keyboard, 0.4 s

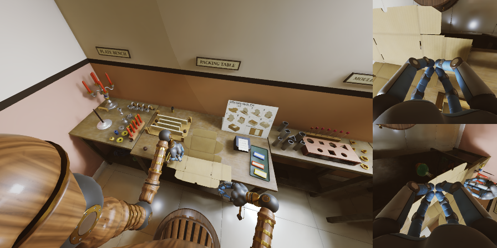R 233 914 220, -61 69 38, -28 -64 71, 10, tips 0 -15 179, 15 0 179, 0 15 179, -15 0 179. L -62 913 446, 26 96 -6, -83 19 -53, 9, tips 0 14 179, 14 0 178, 0 -14 178, -14 0 179. Base. Camera 1755, 0 75 66, 100 0 0

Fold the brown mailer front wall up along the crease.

R> a53 f17 s5 i9 e2 j4 L> d37 f3 s6 j1
